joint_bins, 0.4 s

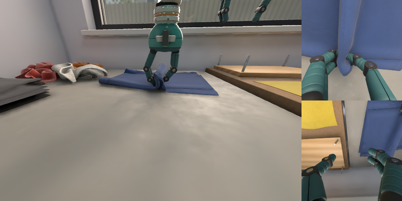R joints 122 87 -69 89 101 -103 -43, 543 -362 1014, 10 -1 -100, 25 97 1, 79, tips 0 -49 146, 12 48 147, -12 48 147. L joints 128 26 -89 84 -85 77 -20, 494 -101 826, 10 -2 -99, -26 -97 0, 1, tips 0 -7 142, 12 -24 145, -12 -24 145. Torso joints 358. Base. Head -9 26. Camera 183 -14 911, 89 -14 -44, -15 -99 0

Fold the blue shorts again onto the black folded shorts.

128 128 128 128 128 128 128 161 128 128 128 128 128 128 128 128 128 130 134 127 147 121 125 143 0 128 128 128 128 128 128 128 128 128 128 128 128 128 128 128
